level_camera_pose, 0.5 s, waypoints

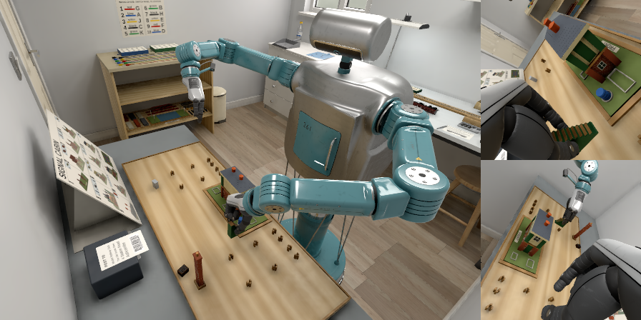R -132 446 865, 0 100 0, 23 0 -97, 12, tips 15 28 124, 15 66 125, 6 44 74. L 7 578 480, -17 98 -12, 58 1 -81, 5, tips 15 -32 124, 16 -60 125, 7 -45 63. Base. Camera 680, 2 59 81, 100 -4 0
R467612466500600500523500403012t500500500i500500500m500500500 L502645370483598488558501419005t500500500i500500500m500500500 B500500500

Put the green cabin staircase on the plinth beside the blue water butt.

L507644380479598499502500400000t501489496i502511496
